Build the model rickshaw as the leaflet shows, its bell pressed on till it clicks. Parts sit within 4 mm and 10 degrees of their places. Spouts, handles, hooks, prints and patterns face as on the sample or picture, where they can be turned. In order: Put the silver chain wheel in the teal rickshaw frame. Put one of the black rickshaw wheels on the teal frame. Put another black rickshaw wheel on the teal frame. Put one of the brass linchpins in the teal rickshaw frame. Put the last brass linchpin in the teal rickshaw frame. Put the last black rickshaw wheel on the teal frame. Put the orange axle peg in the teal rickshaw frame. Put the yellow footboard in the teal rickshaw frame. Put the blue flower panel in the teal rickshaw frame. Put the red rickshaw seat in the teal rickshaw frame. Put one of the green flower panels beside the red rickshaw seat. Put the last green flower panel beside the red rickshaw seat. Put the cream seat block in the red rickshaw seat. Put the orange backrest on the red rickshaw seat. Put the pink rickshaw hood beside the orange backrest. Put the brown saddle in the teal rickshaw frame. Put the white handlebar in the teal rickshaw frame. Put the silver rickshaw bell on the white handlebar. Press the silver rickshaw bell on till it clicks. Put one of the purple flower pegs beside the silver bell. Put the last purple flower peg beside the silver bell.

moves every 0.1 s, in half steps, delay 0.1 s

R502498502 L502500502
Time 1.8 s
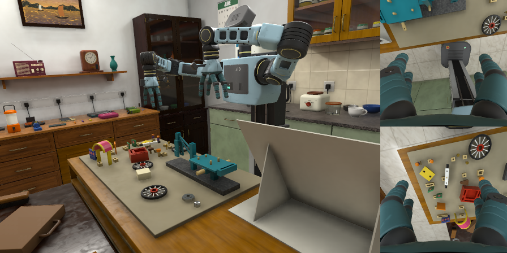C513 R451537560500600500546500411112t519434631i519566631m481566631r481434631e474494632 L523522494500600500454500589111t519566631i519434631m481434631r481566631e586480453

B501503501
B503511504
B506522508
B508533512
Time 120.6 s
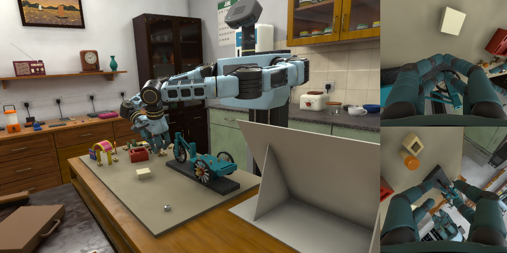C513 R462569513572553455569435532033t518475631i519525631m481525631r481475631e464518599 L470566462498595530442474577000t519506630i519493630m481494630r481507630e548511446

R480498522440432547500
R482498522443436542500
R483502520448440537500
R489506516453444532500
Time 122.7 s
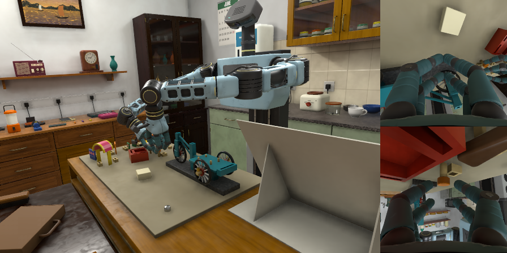C513 R461581516573562470538500593033t518475631i519525631m481525631r481475631e463524593 L470566462498595531442474577000t519506630i519493630m481494630r481507630e548511446

Rt500506500i500495500m500495500r500505500
hold
Rt500506500i500495500m500495500r500506500
Rt500506500i500495500m500495500r500506500
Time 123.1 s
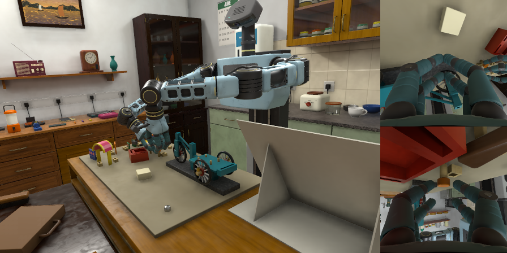C513 R462581516573562470538500593026t518480632i519522631m481522631r481478631e463525593 L470566462498595531442474577000t519506630i519493630m481494630r481507630e548511446

Rt500506500i500495500m500495500r500506500
Rt500506500i500495500m500495500r500505500
Rt500501500i500500499m500495500r500506500 Li500504499
Rt500500499i500500499m500495500r500505500
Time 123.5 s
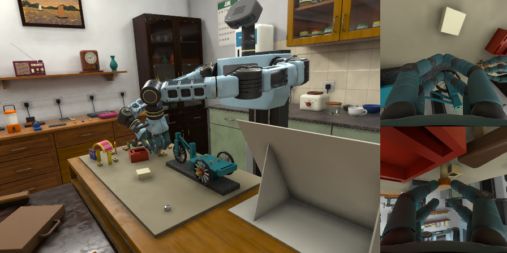C513 R461581516573562470538500593018t518485632i519519632m481516631r481485631e463525593 L470566462498595531442474577000t519506630i519493630m481494630r481507630e548511446

Rm500495500r500506500
Rm500495500r500506500
Rm500495500r500506500
Rm500495500r500505500
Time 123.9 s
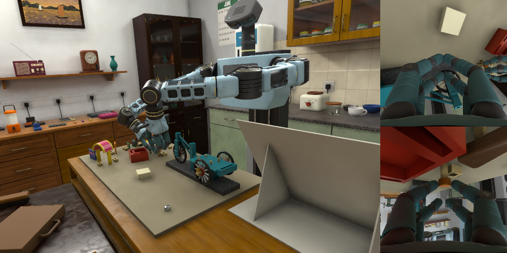C513 R461581516573562470538500593020t518484631i519520631m481511631r481491631e463525593 L470566462498595531442474577000t519506630i519493630m481494630r481507630e548511446

Rm500495500
Rt500507498i500490497m500491496r500509496
Rt500513495i500481493m500483490r500518490
Rt500517492i500474488m500477485r500525484
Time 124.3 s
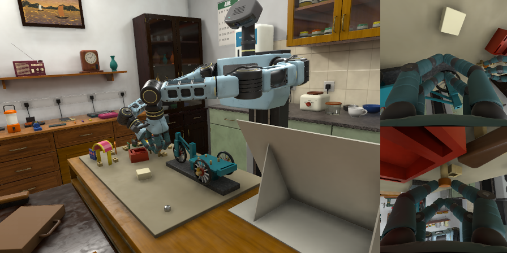C513 R461581516573562470538500593017t518486631i519519631m481507631r481494632e463525593 L470566462498595531442474577000t519506630i519493630m481494630r481507630e548511446

hold
Rt500516493i500474488m500477486
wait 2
R508482498499498504500t500514495i500476490m500479488r500522487 L509510513
R514466497496498509500t500513495i500478491m500481489r500520488 L512522528
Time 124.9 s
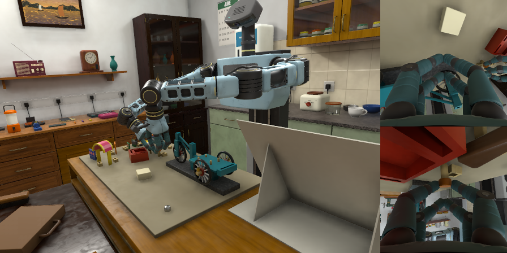C513 R461581516573562470538500593015t518487630i519518631m481506630r481496631e463525593 L470566462498595531442474577000t519506630i519493630m481494630r481507630e548511446

R527464491489496525500t500512495i500479491m500482490r500519489 L517536546e505514495
R540474486483492538500i500480492 L521544555e505516495
R551486482478486553500t500512495m500483491r500518490 L528546558
R559492480476482562500t500511495i500481492 L532544557502500500500i500503498
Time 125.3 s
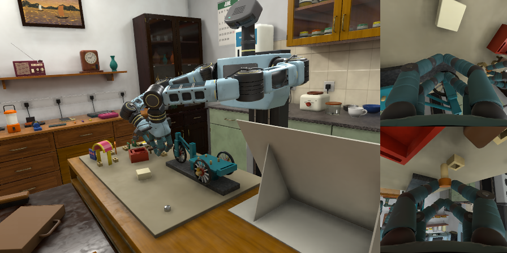C513 R464577515567568469535508593015t518487630i519518631m481506630r481495631e464521598 L471571468498595530442474577000t519506630i519493630m481494630r481507630e549512445

R563498477477480568500 L534536546
R565500477479478569500m500484491r500517490 L531526535
R566502475483476571500t500511496i500481493 L525516522i500503499
R566504475486474572500e495488493
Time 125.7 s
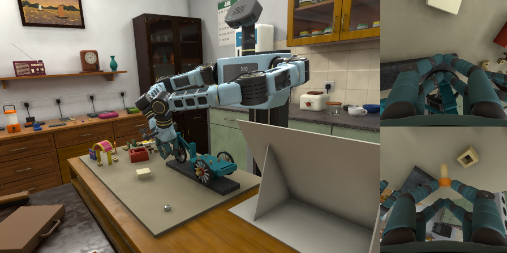C513 R473577512542584466518529594015t518487630i519518631m481506630r481495631e465518605 L476577476498595531442474577000t519506630i519493630m481494630r481507630e551515443

R568506474490472573500r500517491
R566506475494470573500
R566506473498470572500
R564506471502472573500
